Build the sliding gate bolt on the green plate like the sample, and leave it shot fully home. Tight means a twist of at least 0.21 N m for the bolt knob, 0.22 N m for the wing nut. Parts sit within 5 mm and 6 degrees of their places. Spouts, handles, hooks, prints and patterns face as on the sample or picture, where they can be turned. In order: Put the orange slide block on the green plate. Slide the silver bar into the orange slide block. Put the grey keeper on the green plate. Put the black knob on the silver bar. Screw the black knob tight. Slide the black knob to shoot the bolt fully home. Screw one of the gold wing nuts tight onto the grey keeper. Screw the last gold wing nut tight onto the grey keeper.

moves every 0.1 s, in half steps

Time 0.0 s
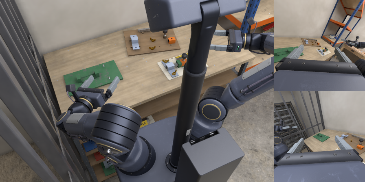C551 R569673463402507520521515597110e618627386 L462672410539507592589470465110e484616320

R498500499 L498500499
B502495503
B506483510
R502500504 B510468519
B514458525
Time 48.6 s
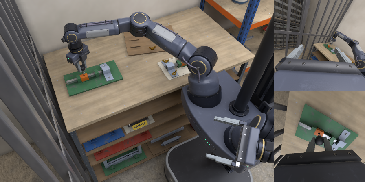C551 R418728477500600500556500583028e495673494 L550673345407507536532470590110e639616371

hold
R503498499
hold
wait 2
R504496501
hold
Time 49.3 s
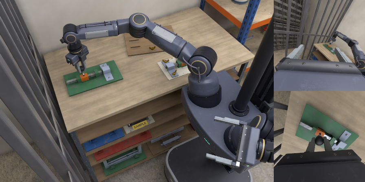C551 R418728477500600500555500583028e494673493 L550673345407507536532470590110e639616371

R504496501
hold
hold
hold
R502508501
R501516503
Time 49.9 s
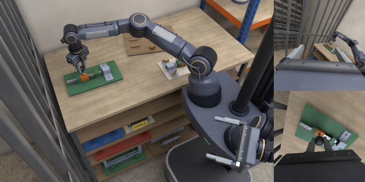C551 R418730478500600500555500583028e495673493 L550673345407507536532470590110e639616371

R501518503
R502512501
R503512499
R503510499500508500500
R503506499500546500500
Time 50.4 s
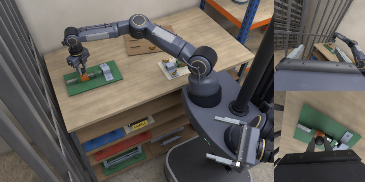C551 R418733478500600500561500579028e494675494 L550673345407507536532470590110e639616371

R503504499499586502500
R503504499499606502500
R501504498497612501500e501490498
R501504498497614501500
R501504498499612502500
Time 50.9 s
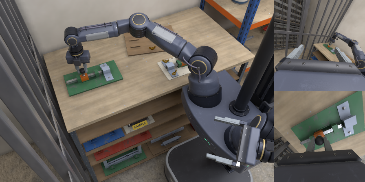C551 R418733478500600500600500492028e494673493 L550673345407507536532470590110e639616371

R501504498500610500500e499508502
R501504498500608500500
R503504499499610502500
R503504499500612500500
R502504501498614499500
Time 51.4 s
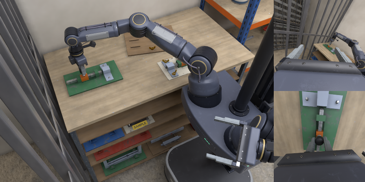C551 R418733478500600500544500410028e495673493 L550673345407507536532470590110e639616371

R503504499498612499500e501508503
R503504499500610500500
R503504499500610500500
R503504499498610499500
R503504499498610499500
